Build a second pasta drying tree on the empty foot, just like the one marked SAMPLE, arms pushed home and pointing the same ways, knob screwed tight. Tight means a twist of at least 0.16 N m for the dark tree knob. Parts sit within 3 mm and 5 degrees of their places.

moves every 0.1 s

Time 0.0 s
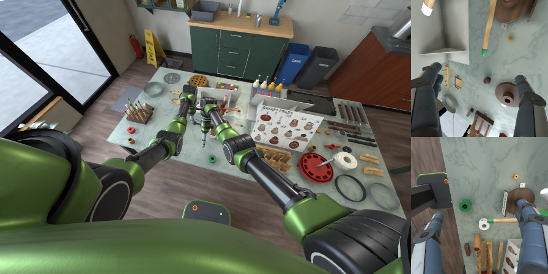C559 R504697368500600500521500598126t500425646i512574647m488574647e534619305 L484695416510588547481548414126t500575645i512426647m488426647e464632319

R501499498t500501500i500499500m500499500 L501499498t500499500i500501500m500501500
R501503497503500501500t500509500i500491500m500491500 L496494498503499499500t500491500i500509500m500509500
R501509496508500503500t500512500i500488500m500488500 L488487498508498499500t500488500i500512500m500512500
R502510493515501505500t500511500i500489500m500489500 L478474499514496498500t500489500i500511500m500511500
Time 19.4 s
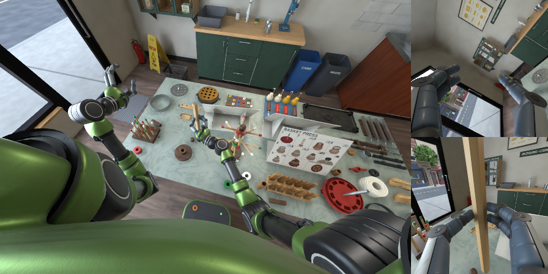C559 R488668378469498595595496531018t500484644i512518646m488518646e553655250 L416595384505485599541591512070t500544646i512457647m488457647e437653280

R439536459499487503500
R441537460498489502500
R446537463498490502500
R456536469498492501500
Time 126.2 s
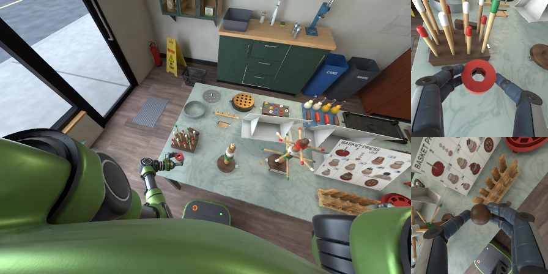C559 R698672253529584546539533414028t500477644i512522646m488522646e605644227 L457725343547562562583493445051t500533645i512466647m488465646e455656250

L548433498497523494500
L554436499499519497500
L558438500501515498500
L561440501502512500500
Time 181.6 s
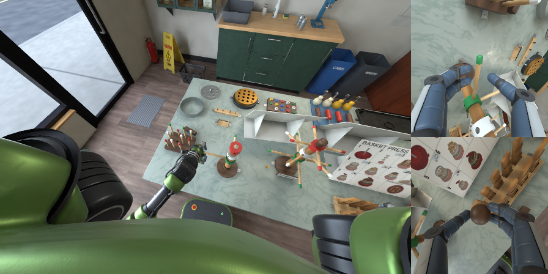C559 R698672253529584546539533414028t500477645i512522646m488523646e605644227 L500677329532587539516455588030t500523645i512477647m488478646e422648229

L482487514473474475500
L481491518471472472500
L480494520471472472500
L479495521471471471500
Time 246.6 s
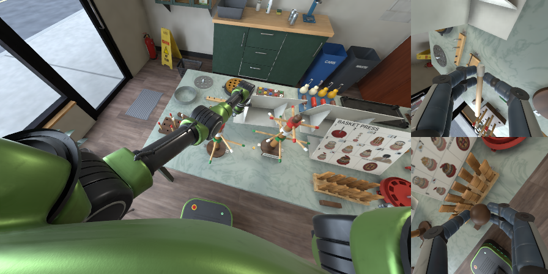C559 R698672252529584546539533414028t500477645i512522646m488522646e603644226 L549677407483579559504560420008t500514645i512488647m488490646e503603324

L528487456528488518500
L525485452531486514500
L523482445535484509500
L518482441536484504500
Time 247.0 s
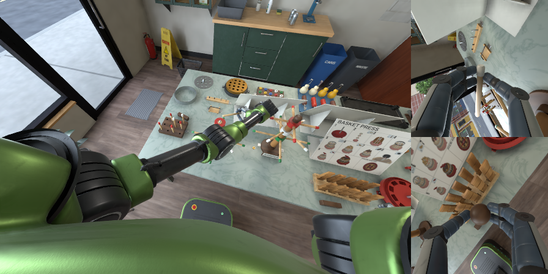C559 R698672252529584546539533414028t500477645i512522646m488522646e604644226 L558672392460550577501584446008t500514645i512488647m488490646e512612307

L507485444531487500500
L496489455523491498500
L486494470513495498500
L484497483
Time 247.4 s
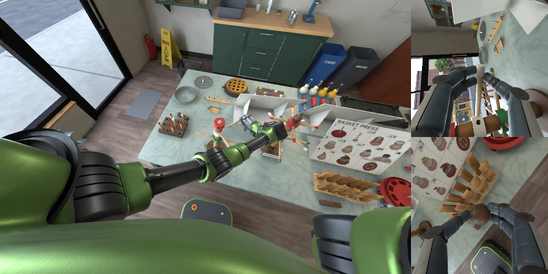C559 R697672253529584546539533414028t500477645i512522646m488522646e603644227 L559667377451527583508596474008t500514645i512488647m488490646e509626293

L488499492
hold
hold
hold
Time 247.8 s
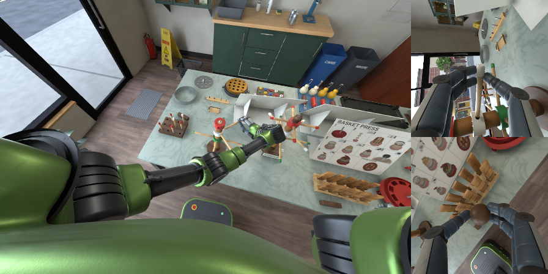C559 R698672253529584546539533414028t500477645i512522646m488522646e604644226 L556667375450526583508596475008t500514645i512488647m488490646e507629291

hold
hold
hold
Li500508497
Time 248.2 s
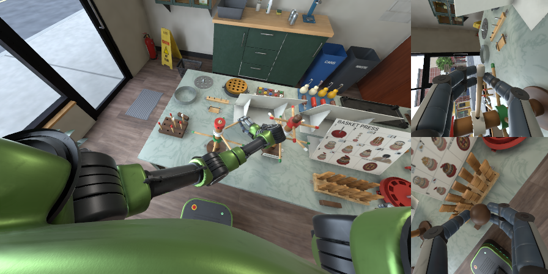C559 R698672253529584546539533414028t500477645i512522646m488522646e604644227 L556667375450526583508596475008t500514645i512488647m488490646e507629291

L498499500
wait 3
L498499498500501499500
L497498496501503498500
L494498495
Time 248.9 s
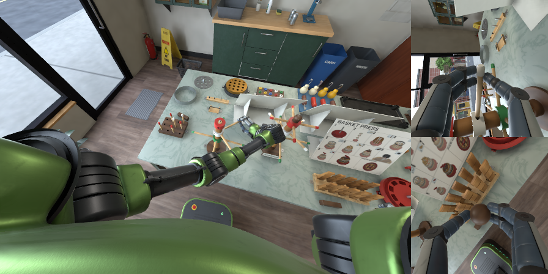C559 R698672253529584546539533414028t500477645i512522646m488522646e604644226 L556667375451526583509596475008t500514645i512488646m488490646e506630290

L491499494
L492499495
hold
hold
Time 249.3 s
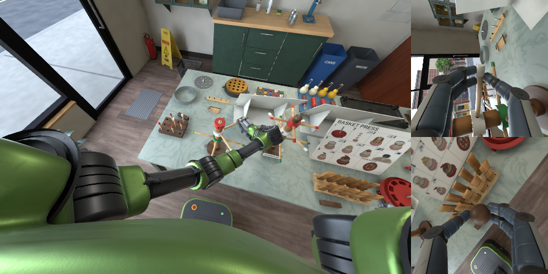C559 R698672253529584546539533414028t500477645i512522646m488522646e604644227 L554667373453526584509597475008t500514645i512488646m488490646e503634289

hold
hold
hold
Rm500484495
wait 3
L498500500
hold
hold
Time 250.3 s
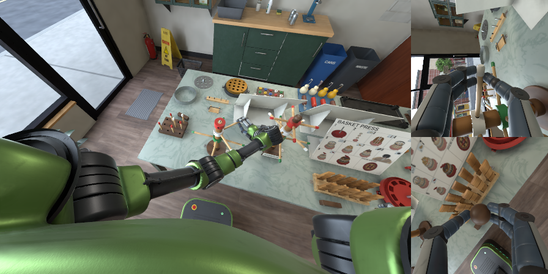C559 R698672253529584546539533414028t500477645i512522646m488522646e604644227 L554667374453526584509597475008t500514645i512488646m488490646e503634289

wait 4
L499498498
hold
hold
hold
L498499499
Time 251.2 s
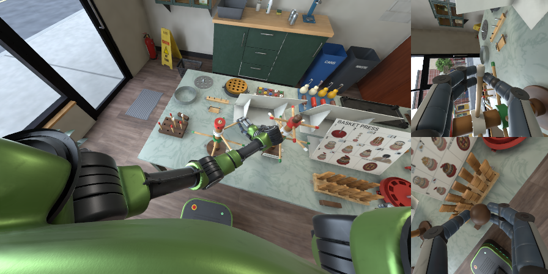C559 R698672253529584546539533414028t500477645i512522646m488522646e604644227 L554667373453526584509597475008t500514645i512488646m488490646e503634289

hold
L497499498
L496499498
L495499497
L495500497
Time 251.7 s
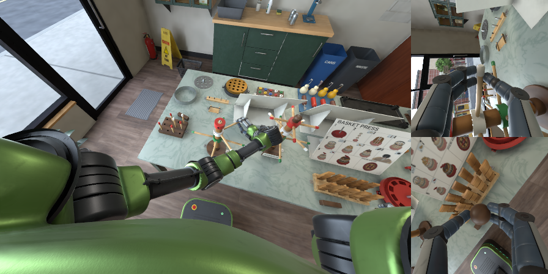C559 R698672253529584546539533414028t500477645i512522646m488522646e604644227 L553667373453526584509597475008t500514645i512488646m488490646e502634288

hold
hold
L498499499
hold
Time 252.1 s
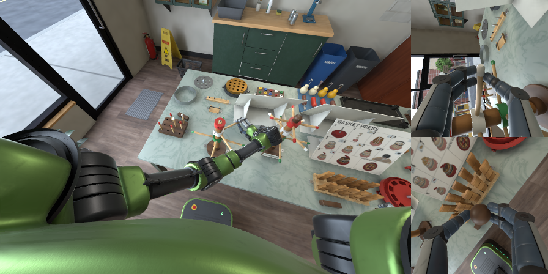C559 R698672253529584546539533414028t500477645i512522646m488522646e604644227 L553667373453526584509597475008t500514645i512488646m488490646e502635288

hold
hold
hold
L497499498
